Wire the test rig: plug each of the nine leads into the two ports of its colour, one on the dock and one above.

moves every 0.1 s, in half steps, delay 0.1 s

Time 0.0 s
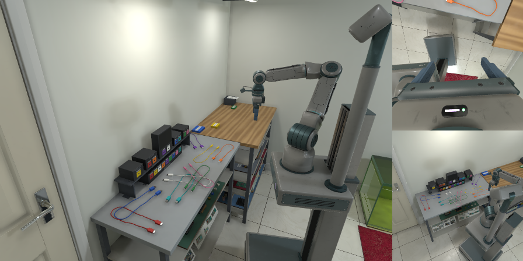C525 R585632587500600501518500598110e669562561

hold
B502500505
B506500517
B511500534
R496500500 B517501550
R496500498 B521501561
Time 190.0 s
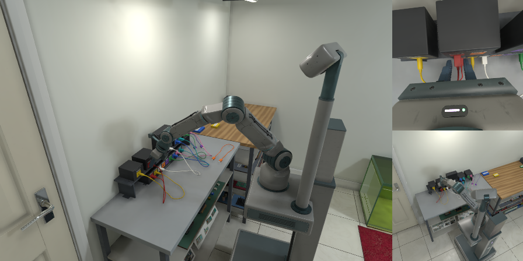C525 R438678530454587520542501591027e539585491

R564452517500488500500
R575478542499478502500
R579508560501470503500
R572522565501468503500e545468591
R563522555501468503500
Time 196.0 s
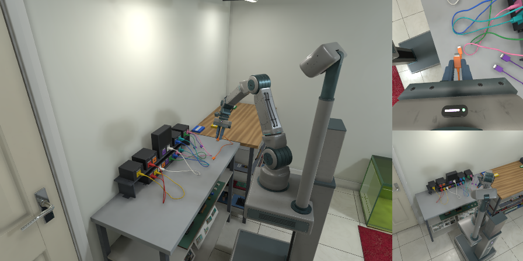C525 R533672607477594473424501565016e578574553

R478388568509548491500
R479384564502550501500
R479382559495550509500
R480382557488550521500
R482380554486550533500
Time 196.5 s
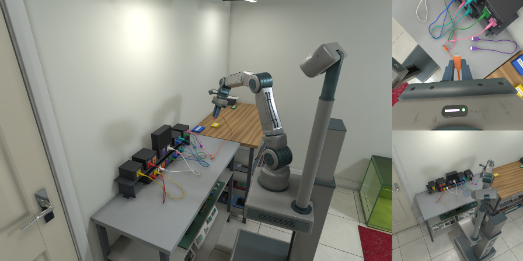C525 R527641623465593486461500592016e579572551

R484380550488548539500
R484378546492548544500
R485378540495548545500
R489376533498546545500
R490376526503546540500
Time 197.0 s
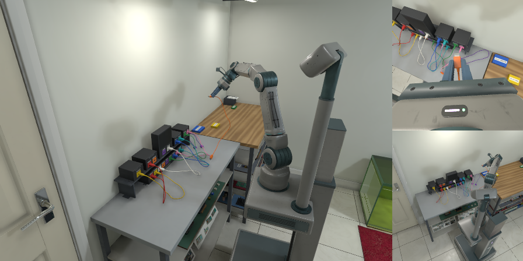C525 R523608635430571503505500600016e586569548

R493376521506546535500
R496386511505540523500
R500398509503532511500
R501410507502524505500
R500414500501516503500
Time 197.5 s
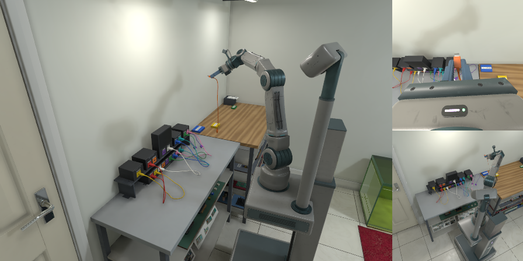C525 R522578638423556531538501593016e589565537

R502416496502510501500
R501420498500506500500
R500418500
R498424499
R496470507
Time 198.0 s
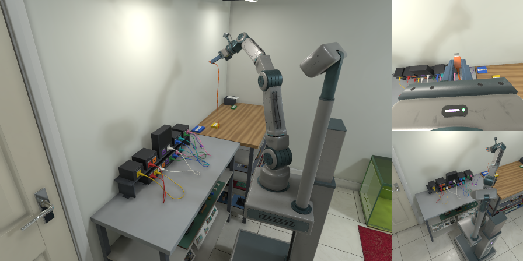C525 R522556638425556535543501590016e586568544

R493518517
R496554520
R499574522
R498582515501500498500
R496582507500500496500
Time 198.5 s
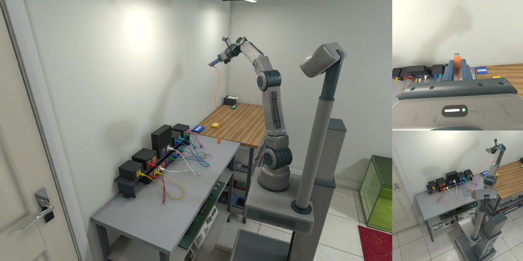C525 R521569643425556535542500591016e587567542

R486582492498500495500
R475582475497500494500
R463582459495500488500
R456584448492500482500
R449590440488500477500
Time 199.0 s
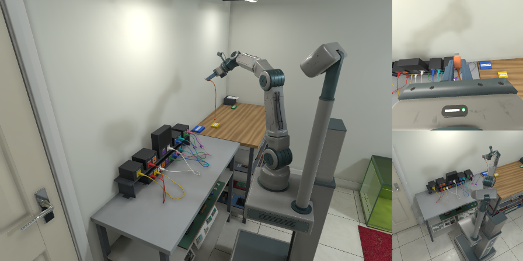C525 R514592635430564532542500591016e587565535

R444594432487500474500
R444592423488500473500
R446588415488500473500
R450584408488500475500
R453580403490500476500
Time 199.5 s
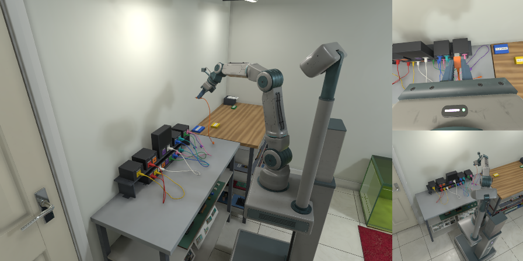C525 R499616614447582524542500591016e583564529

R454578401492500482500
R455576400493500484500
R458574399493500487500
R458574399496500491500
R458576399
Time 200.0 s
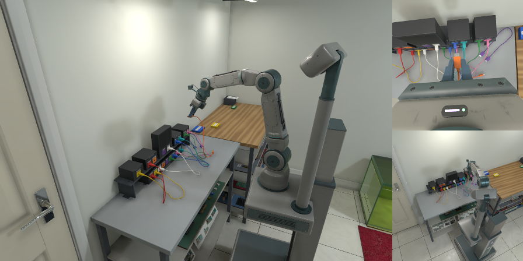C525 R486637587459589519543500590016e579564524

R461578401498500499500
R464582404501500503500
R464588409502500508500
R469594416506500515500
R473598425508500518500
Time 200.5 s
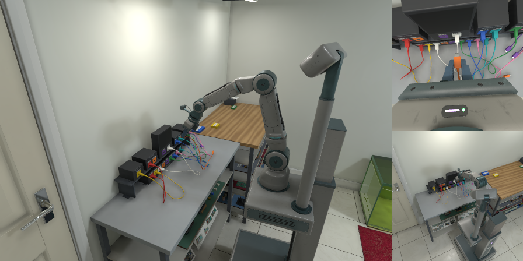C525 R476660562454586521543500590016e573565521

R478596440507500516500
R482594454507500513500
R475594470505500512500
R456598492502500508500
R441596515503500504500
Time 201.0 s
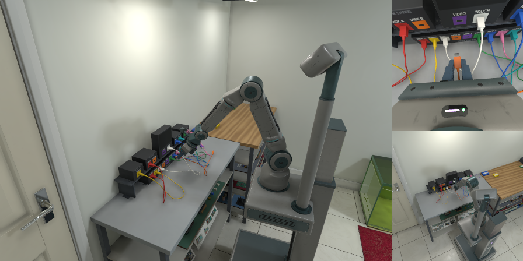C525 R469687551445579525542501591016e553573512

R436580533
R443556533
R455538528
R471524519
R488510509
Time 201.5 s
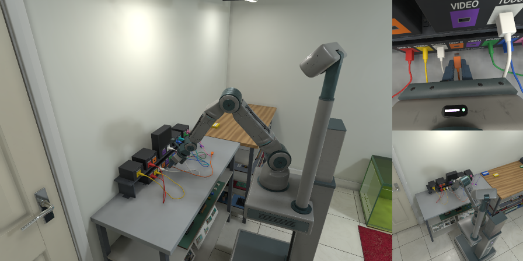C525 R455702558445579526542500591016e535586517

R496500503
hold
hold
R499498502
R495498502
R492500502
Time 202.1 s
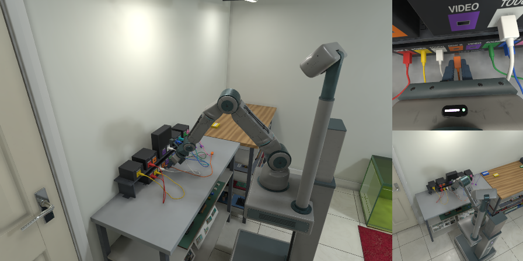C525 R454702559444579526542500591016e535586518

R491500504
R491500504
R491500504
R491500504
R490498506
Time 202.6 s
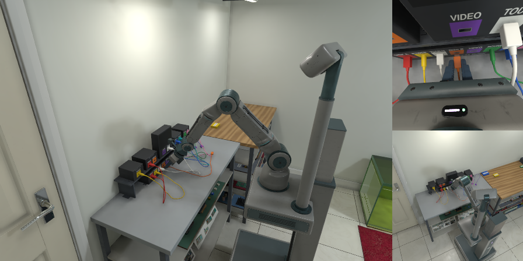C525 R452702560444579526542500591016e534587519

R490500506
R488500505
R485500506
R483500506
R481500510
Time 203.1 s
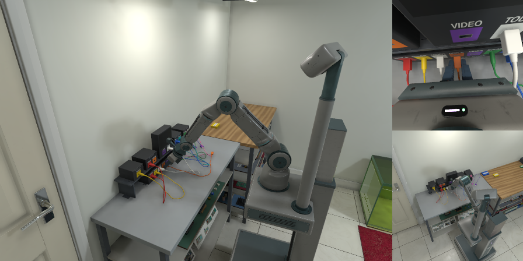C525 R450702561445580526542500591016e533588520

R479500509
R479500509
R475500512
R497504501500500500500
R497502501501500503500
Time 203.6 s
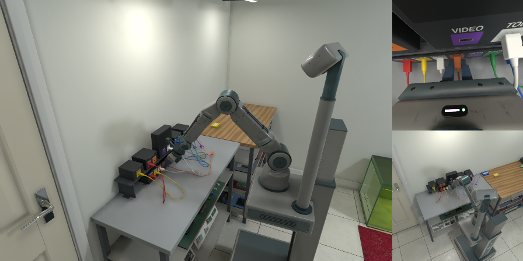C525 R450702561446580525542500591016e533588521

hold
hold
hold
hold
R496500503501500503511
hold
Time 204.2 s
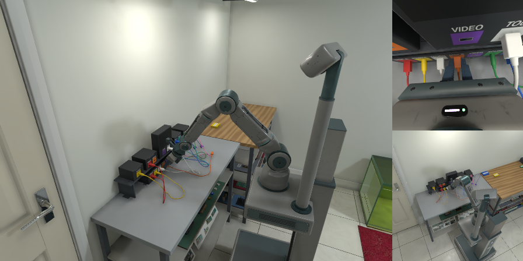C525 R450702561445580526542500591016e533588521

R501498498
R516482493
R527462488
R541442484
R551430482500502500500
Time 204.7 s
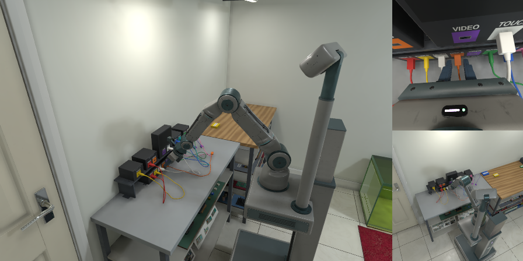C525 R454696559444579526542500591027e540582518

R563422494500506500500
R574424516498514499500
R580446546497528496500
R587472571497542496500
R587490578496552495500
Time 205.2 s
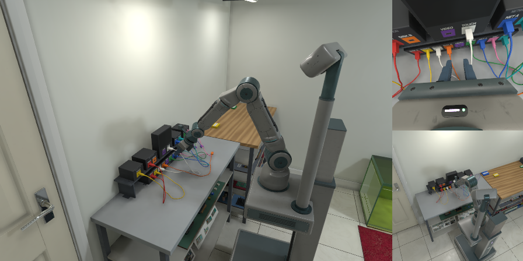C525 R473679564450580533556501583027e558570512

R590494582496556495500
R590498584496558495500
R590500584496558495500
R591504583496558495500
R590508582496556495500
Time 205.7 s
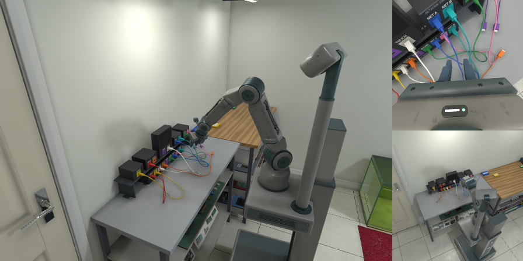C525 R497678586475583549590501545027e556571508

R588516581495556497500
R587526578494556499500
R579548569496554500500
R565570556496548498500
R542580539498532499500
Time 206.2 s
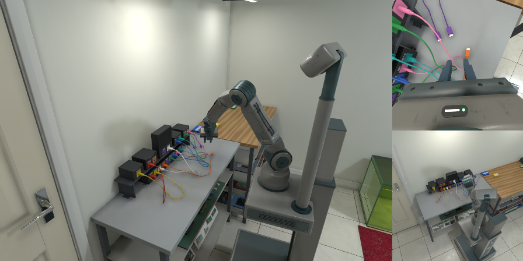C525 R520686605502586551600501495027e543579516

R524576527498518499500
R514560517
R508544511500502500500
R503524506
hold
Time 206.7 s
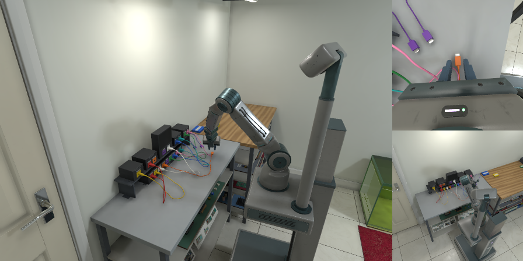C525 R525703611509587549598500482027e534588524

hold
hold
hold
R499512502500502500500
R498526504500504500500
R500532504
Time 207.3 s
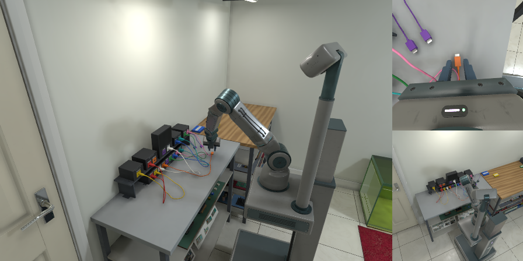C525 R525705612509587549598500481027e532590525

R499528502
R500522500
R500516500
hold
R500502500
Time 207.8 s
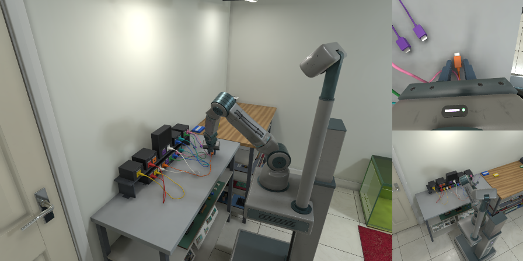C525 R525711612509587549598500481027e529593527

R500502500500500500473
hold
hold
hold
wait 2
R498478499499500502500
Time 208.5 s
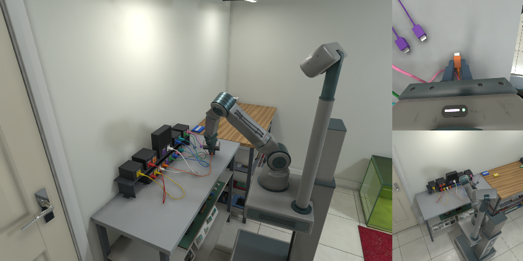C525 R525711612510587549598500481016e529593527

R494454494
R481438476
R461438455e520470438
R443448430501494498500
R434460413500484500500
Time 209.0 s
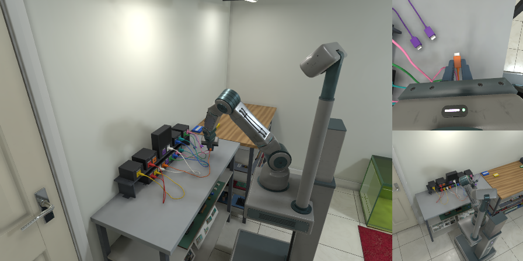C525 R519698605509587549598501481016e535585514

R427470405500470500500
R426474402500456500500
R426474402500448500500
R426474402500444500500
R426476402500444500500
